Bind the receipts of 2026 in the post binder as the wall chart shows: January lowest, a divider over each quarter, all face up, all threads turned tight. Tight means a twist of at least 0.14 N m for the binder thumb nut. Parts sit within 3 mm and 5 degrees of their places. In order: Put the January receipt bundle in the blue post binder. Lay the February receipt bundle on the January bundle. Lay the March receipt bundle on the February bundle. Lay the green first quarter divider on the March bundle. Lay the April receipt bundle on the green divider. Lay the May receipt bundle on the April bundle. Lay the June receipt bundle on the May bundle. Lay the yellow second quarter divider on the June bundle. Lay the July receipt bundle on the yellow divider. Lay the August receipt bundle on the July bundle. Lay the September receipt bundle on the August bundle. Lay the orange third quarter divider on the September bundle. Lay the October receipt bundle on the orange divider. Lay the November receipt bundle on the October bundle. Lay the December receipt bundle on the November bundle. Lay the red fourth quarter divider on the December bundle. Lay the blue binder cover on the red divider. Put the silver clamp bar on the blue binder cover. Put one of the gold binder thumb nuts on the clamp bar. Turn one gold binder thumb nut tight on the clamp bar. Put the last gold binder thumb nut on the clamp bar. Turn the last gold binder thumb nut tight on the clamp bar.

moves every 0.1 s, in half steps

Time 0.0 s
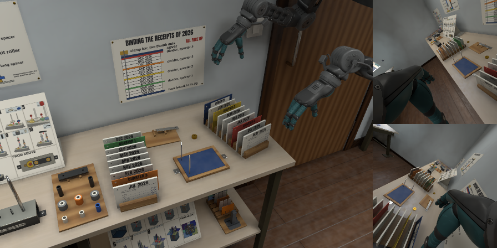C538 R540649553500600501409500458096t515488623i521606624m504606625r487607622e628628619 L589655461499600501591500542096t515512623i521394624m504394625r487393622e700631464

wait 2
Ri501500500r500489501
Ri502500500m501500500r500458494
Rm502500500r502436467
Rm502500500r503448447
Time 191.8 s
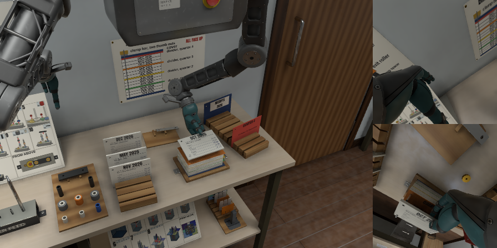C538 R511701494546503411509599509005t514536625i524555625m505556625r490543556e554619511 L382655489501600501540500408096t515512623i521394624m504394625r487393622e404586379

Rt500497500
hold
Rm499500499
hold
R500498503
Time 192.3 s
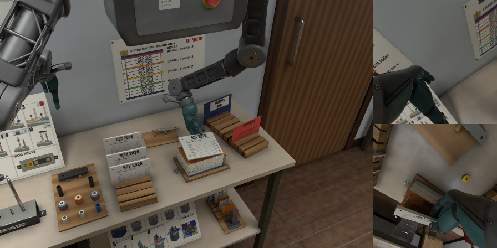C538 R511701494546503411509599509012t514533625i524559626m505561625r490543556e554619511 L382655489501600501540500408096t515512623i521394624m504394625r487393622e404586379

R497498506
R495498511
R492498517
R489496526m501499500
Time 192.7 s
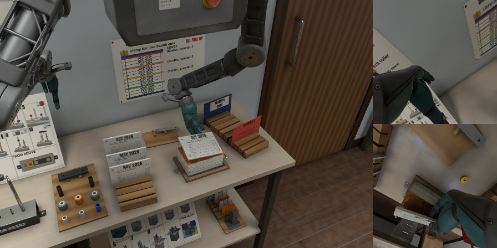C538 R510701496546503411509599508013t514533625i524560626m505561625r490543556e553619512 L382655489501600501540500408096t515512623i521394624m504394625r487393622e404586379

R487490531
R485478536
R487476529r500499504
R493486516i500501500r500499505
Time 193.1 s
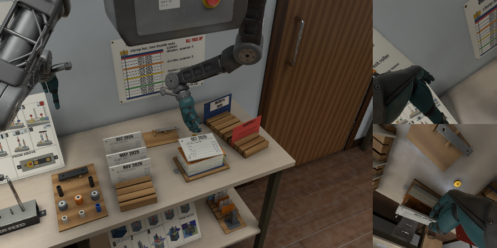C538 R507698503546504411509599509012t514533625i524560626m506560625r490543556e551619515 L382655489501600501540500408096t515512623i521394624m504394625r487393622e404586379

Rr500499506e499496510
R501500499r500499505
Rm501501500r500499505
R501500499501500501500t501499500i500501500m501502500r500499504
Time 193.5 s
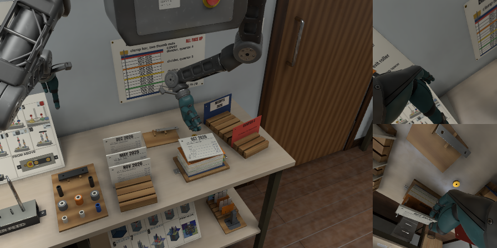C538 R507697503546503411509599509013t514533625i524560626m506560625r490541564e551618516 L382655489501600501540500408096t515512623i521394624m504394625r487393622e404586379

R504504493506502511500
R510508487512504525500i500501500
R512508481515504531500
R514508480516504532500
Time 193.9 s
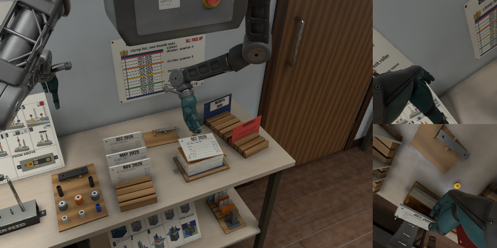C538 R508699501543516411496599516015t515532625i524561626m507562625r490540566e560617513 L382655489501600501540500408096t515512623i521394624m504394625r487393622e404586379

R511508483516506532500
R512510481515506531500
R512508478509504520500
R509506476503502508500
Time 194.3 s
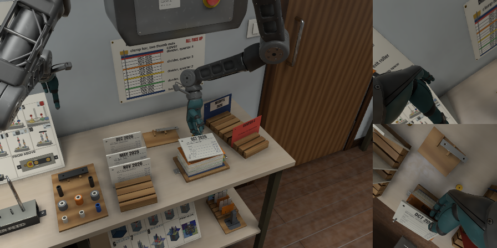C538 R510701498536532412478594525015t515532625i524562626m507562625r490540566e572614508 L382655489501600501540500408096t515512623i521394624m504394625r487393622e404586379

R507506479
R508504483
R504502490
R503502494
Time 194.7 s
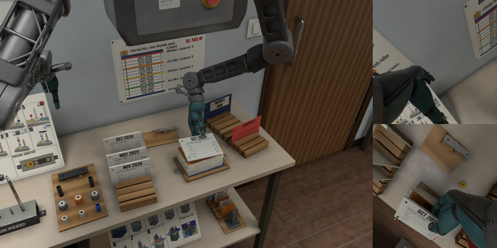C538 R512702494535533412477594526015t515532625i524562626m507562625r490540566e574614506 L382655489501600501540500408096t515512623i521394624m504394625r487393622e404586379

hold
hold
Rt500506500i500494500m500495500
hold
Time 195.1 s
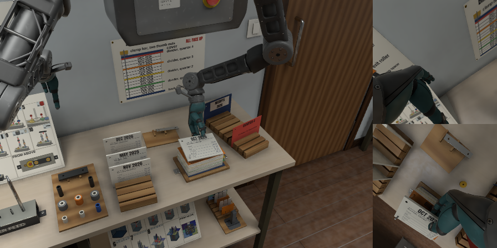C538 R512702493535533412477594526015t515532625i524561626m507562625r490540566e574614506 L382655489501600501540500408096t515512623i521394624m504394625r487393622e404586379

Rt500506500i500494500m500495500
Rt500505499i500498499m500495500
Rt500505499m500495500
Rt500501499i499497499m500500499
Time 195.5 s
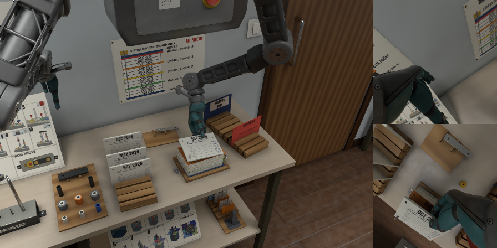C538 R512702493535533412477594526004t515538625i524557626m507556626r490540566e574614506 L382655489501600501540500408096t515512623i521394624m504394625r487393622e404586379

Rt501509497i499493498m499497498r500500499
Rt502518493i498489497m499493496r500500497
Rt502523491i497488496m499490495
Ri497488495r500500497
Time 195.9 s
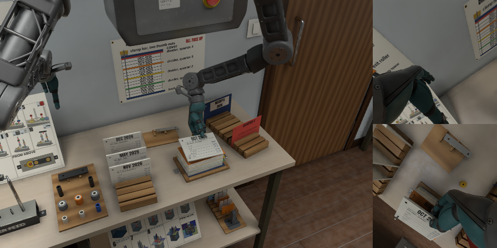C538 R512702493535533412477594526001t515539624i524555626m506555625r490541564e574614506 L382655489501600501540500408096t515512623i521394624m504394625r487393622e404586379

Rr500500497
Rm499490495
Rr500500497
hold
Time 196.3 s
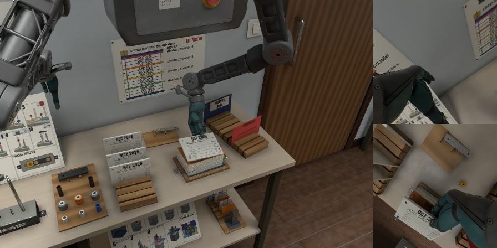C538 R512702493535533412477594526001t515540624i524555625m506555625r490541560e574614506 L382655489501600501540500408096t515512623i521394624m504394625r487393622e404586379

R500498500500500497500r500501497
R499494501497500489500
R499492501497502483500
R497490503495502482500r500501498
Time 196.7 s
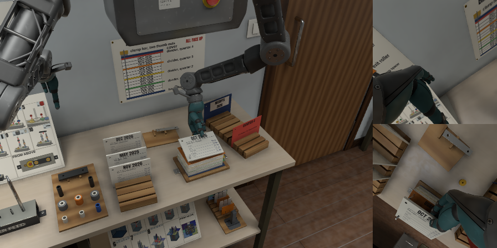C538 R512701493537529412485596524001t515539624i524555625m506555625r490542558e572615507 L381655489501600501540500408096t515512623i521394624m504394625r487393622e404586379

R499492501495500482500
R496492502494500480500
R496492502494500480500
R496490504495500482500
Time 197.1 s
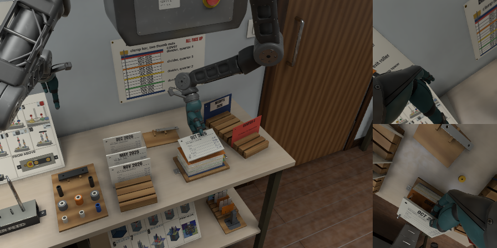C538 R511699493539521410496598521001t515539624i524555625m506555625r490542556e567616508 L381655489501600500540500408096t515512623i521394624m504394625r487393622e404586379

R497492503497498486500
hold
R500498506500500497500
R502500504
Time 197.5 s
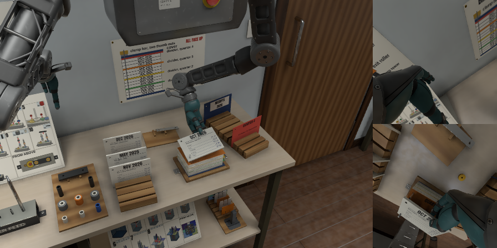C538 R511698493541517410502598520001t515539624i524555625m506555625r490542556e564617509 L381655489501600500540500408096t515512623i521394624m504394625r487393622e404586379

hold
hold
R502504504499498507500
R503508506498498514500
R506510506498500517500
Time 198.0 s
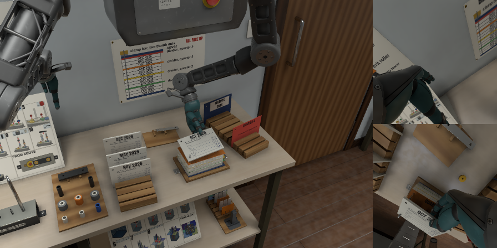C538 R511699493541518411498598519001t515539624i524555625m506555625r490542556e565617509 L381655489501600500540500408096t515512623i521394624m504394625r487393622e404586379

R504510504498500517500
R502512504498498517500
R500512506496496518500
R500512503496496518500
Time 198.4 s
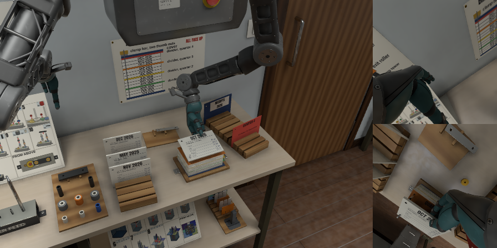C538 R511702494540521411486598517001t515539624i524555625m506555625r490542556e567617508 L381655489501600500540500408096t515512623i521394624m504394625r487393622e404586379

R500512503493496516500
R499512504488498513500
R497512506485498507500
R499510504485498505500
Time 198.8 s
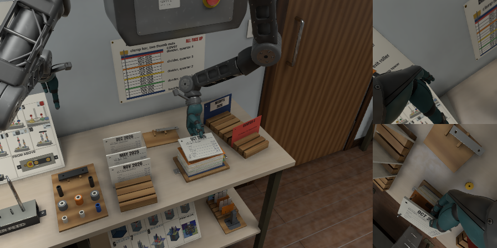C538 R511704494540517410478597509001t515539624i524555625m506554624r490542556e565617509 L382655489501600500540500408096t515512623i521394624m504394625r487393622e404586379

R499508504489498503500t501523490m500493496r500501500
hold
hold
R500500500m500496498
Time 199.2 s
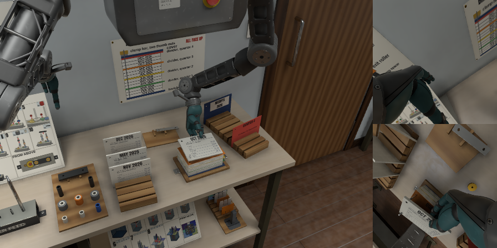C538 R511704494540513409476597503001t516537625i524554625m506552624r490543556e562618509 L382655489501600500540500408096t515512623i521394624m504394625r487393622e404586379

hold
hold
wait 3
R500500500503500500500
R500496500509502503500
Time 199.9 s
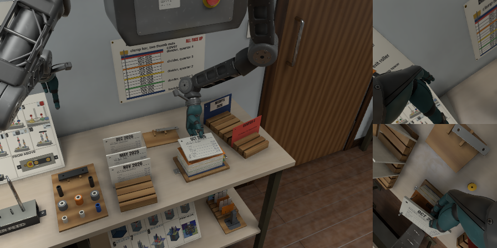C538 R511704494540514410476597504001t516538625i524554625m506553624r490543556e563617509 L382655489501600501540500408096t515512623i521394624m504394625r487393622e404586379

R501492499513502504500
R501490499510500504500
R497492500507498504500
R494496500504496501500t500523490m499493496
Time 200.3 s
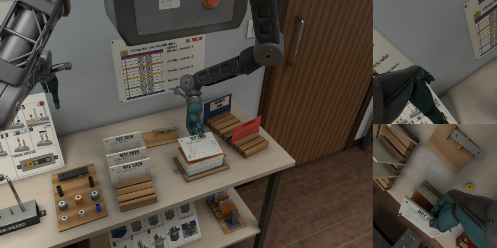C538 R511703494540522411474596512001t516539624i524555625m506554625r490543556e567616508 L382655489501600501540500408096t515512623i521394624m504394625r487393622e404586379

R493498502503494500500
R490500502500494500500
R493500502499494499500
hold
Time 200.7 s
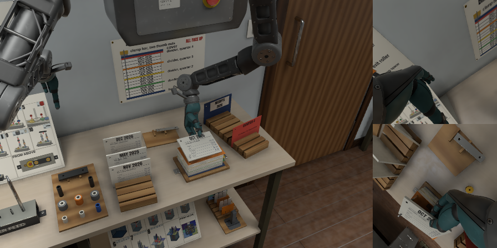C538 R509703494543522412474596512001t515539624i524555625m506554624r490543556e565617509 L382655489501600501540500408096t515512623i521394624m504394625r487393622e404586379

hold
R500500500
hold
hold
R499502501497500500500
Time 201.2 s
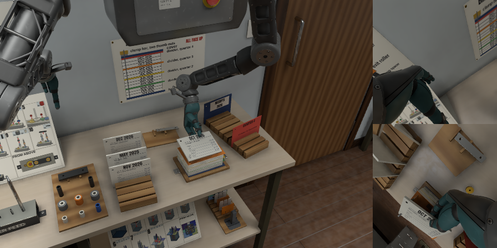C538 R509703494544522413474596511001t515539624i524555625m506554624r490543556e565617509 L381655489501600501540500408096t515512623i521394624m504394625r487393622e404586379

R499506501493498502500
R497508503490498502500
R499508501487498502500
R499508501487500502500
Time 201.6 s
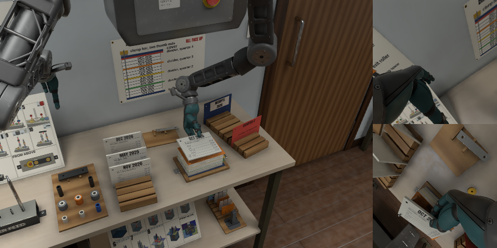C538 R509704495545517412474596505001t515539624i524555625m506554624r490543556e561618510 L382655489501600501540500408096t515512623i521394624m504394625r487393622e404586379

R499506501487500502500
R499506501490498502500
R500506500492498500500
R500504500
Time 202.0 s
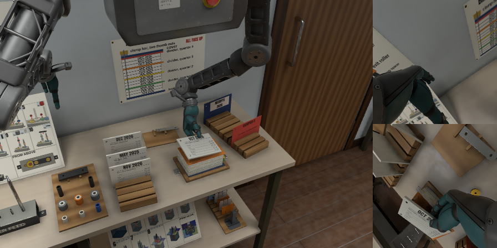C538 R509705495545510411473596497001t515539624i524555625m506554624r490543556e557618511 L381655489501600501540500408096t515512623i521394624m504394625r487393622e404586379

R500502500497500500500
hold
hold
R503500500501502499500
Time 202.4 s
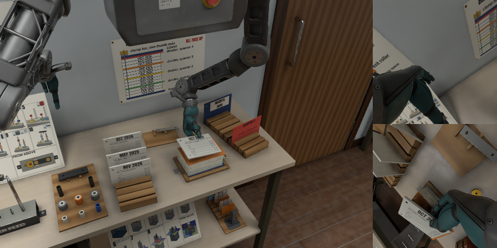C538 R508705495545509411473596496001t515539624i524555625m506554624r490543556e557619511 L382655489501600501540500408096t515512623i521394624m504394625r487393622e404586379

R506498500503506497500
R510496498504508496500
R514496497503510494500
R511496497501508493500
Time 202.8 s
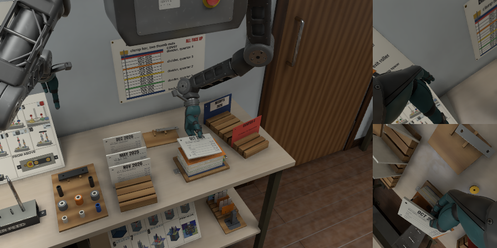C538 R510704494541510409475597500001t515539624i524555625m506554624r490543556e560618510 L381655489501600501540500408096t515512623i521394624m504394625r487393622e404586379

R507498498500504489500
R504500498498502487500
R504500498497502486500
R506500500497502483500
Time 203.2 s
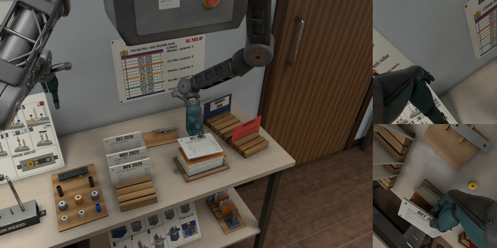C538 R510704494539507408483599500001t515539624i524555625m506554624r490543556e559618510 L381655489501600501540500408096t515512623i521394624m504394625r487393622e404586379

R504500498497502480500m500494497
R503502500497500483500
hold
hold
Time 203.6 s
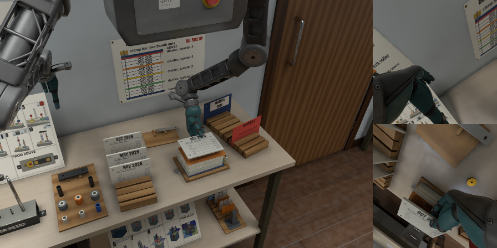C538 R511704494539501408493600498001t515539624i524555625m506554624r490543556e556619511 L381655489501600501540500408096t515512623i521394624m504394625r487393622e404586379

R501500499
hold
hold
R501498499501502493500
R501494499504504484500
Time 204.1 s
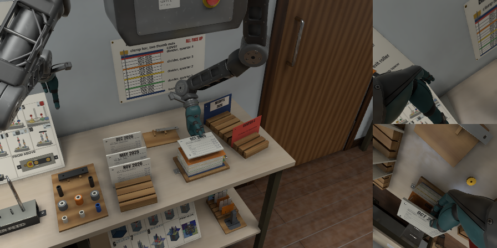C538 R511703494539501408497600499001t515539624i524555625m506555624r490543556e556619511 L381655489501600501540500408096t515512623i521394624m504394625r487393622e404586379

R501492499505502480500
R500494500507500481500
R497496500508500483500
R499496499508500483500
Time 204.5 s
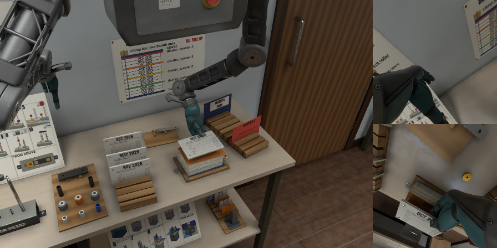C538 R511702494538500408510599505001t514540624i524555625m506556625r490543556e555619511 L382655489501600501540500408096t515512623i521394624m504394625r487393622e404586379

R499496499505500489500
hold
hold
R500500500503500491500
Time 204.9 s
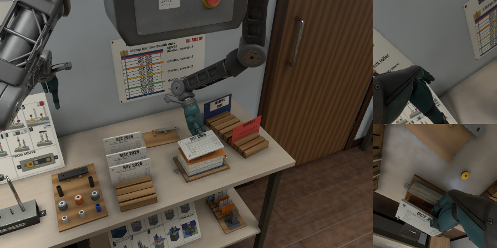C538 R511702494538501408514599506001t514540624i524555625m506556625r490543556e554619511 L382655489501600501540500408096t515512623i521394624m504394625r487393622e404586379

R497500500505500486500t501517493i498491497m499494498
R497500500505500489500t500506498i499497499m500498499
Rt500499500i500501500m500501500
Rt500497500i500504500m500503500
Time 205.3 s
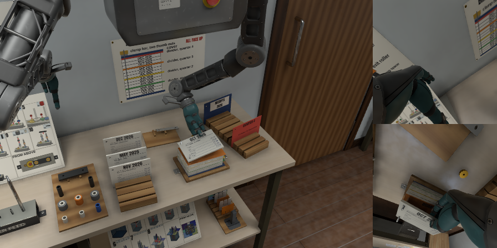C538 R510702494538501408520597509003t514538624i524555625m506557625r490543556e553619511 L382655489501600501540500408096t515512623i521394624m504394625r487393622e404586379

Rt500496500i500504500m500504500
hold
Ri500502500
hold
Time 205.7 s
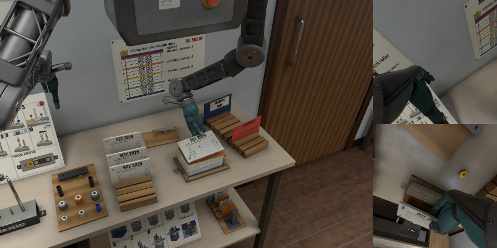C538 R510702494538501408520598509011t514534624i524559625m506561625r490543556e553619511 L382655489501600501540500408096t515512623i521394624m504394625r487393622e404586379

hold
R500498500504500501500
R499498501509500503500m500500499
R497498506
R493500513
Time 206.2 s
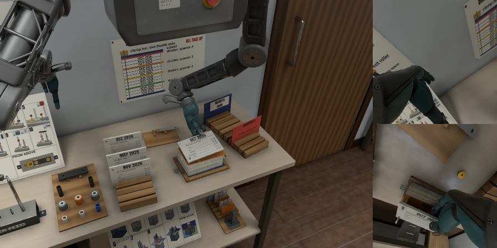C538 R510702494538505408519597513011t514534624i524560625m506562624r490543556e555619511 L382655489501600501540500408096t515512623i521394624m504394625r487393622e404586379

R489500523
R487498529
R487486534m500499500
R485476533
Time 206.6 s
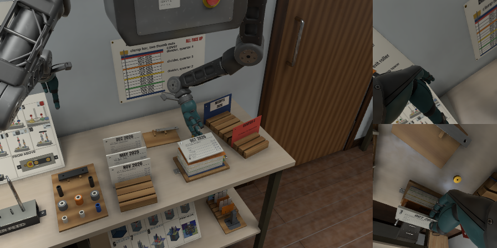C538 R508701499538504408519597513011t514534624i524560625m506561624r490543556e552619513 L381655489501600501540500408096t515512623i521394624m504394625r487393622e404586379

R489480523t500499500m500498501r500498504
Rt501499500i500501500m500499501r500499505
Rr500499505
Rr500499505
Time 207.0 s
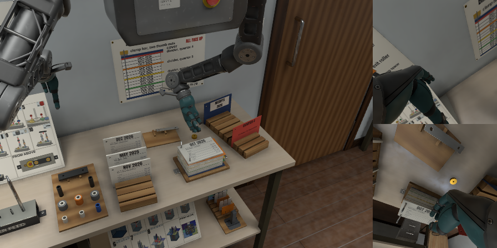C538 R506698502538505408519597513012t514534624i524560625m506560625r490542560e551618515 L382655489501600501540500408096t515512623i521394624m504394625r487393622e404586379

Rr500499505
R500492500509500505500t500499500m500501500r500499504
R499476501522498512500
R500462503533498518500
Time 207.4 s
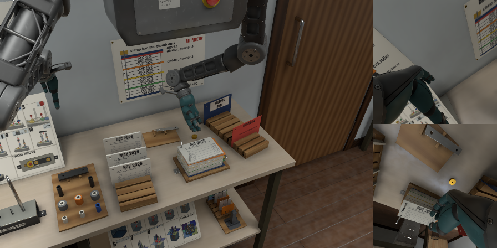C538 R506697502538509408517597517013t515533624i524561625m506560625r490541565e556618514 L381655489501600501540500408096t515512623i521394624m504394625r487393622e404586379

R497456503537498519500
R493458499536498520500e568480496
R488462492534498519500
R478468482534496516500
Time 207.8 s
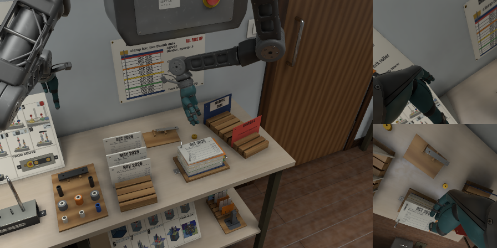C538 R505689503536541416502590544013t515532624i524561625m506561625r490541566e570614512 L382655489501600501540500408096t515512623i521394624m504394625r487393622e404585379

R468476470537494510500
R457484459540494508500
R446488449540494505500
R441492441541494503500
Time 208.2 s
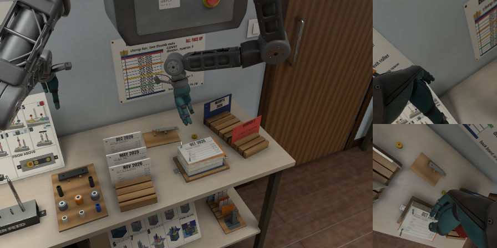C538 R497687496536564432494574567013t515532624i524561625m506561625r490541566e570615508 L382655489501600501540500408096t515512623i521394624m504394625r487393622e404585379

R438494438541492503500
R436496436540492505500
R438498438538494506500
R441498438536494515500e451514467
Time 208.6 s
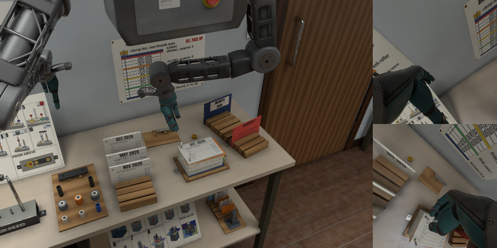C538 R484686484537581455489552585013t515532624i524561625m506561625r490541566e559620500 L382655489501600500540500408096t515512623i521394624m504394625r487393622e404586379

R443498438532494525500e465510473
R446500440529494530500e474506472
R445502439526494531500e474504467
R445502439526494531500e471504467
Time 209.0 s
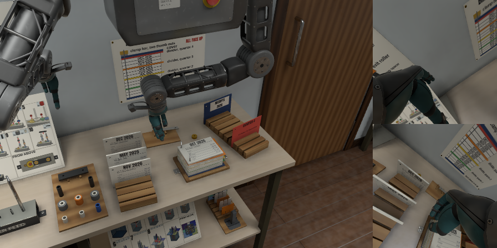C538 R472687473522594475477530593013t515532624i524561625m506561625r490541566e553621493 L382655489501600500540500408096t515512623i521394624m504394625r487393622e404585379

R446502440528494532500e468504467
R449508443529494530500e464502465
R454520447527496526500e455500460
R456534453529496522500e447498457
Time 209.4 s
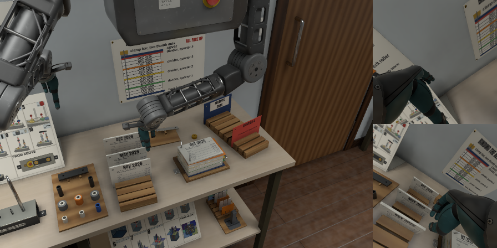C538 R461689462503600495470506595013t515532624i524561625m506561625r490541566e545622486 L382655489501600500540500408096t515512623i521394624m504394625r487393622e404586379

R459544459532496519500e442494448
R470536468524496515500e454492450
R484520482
R497506497
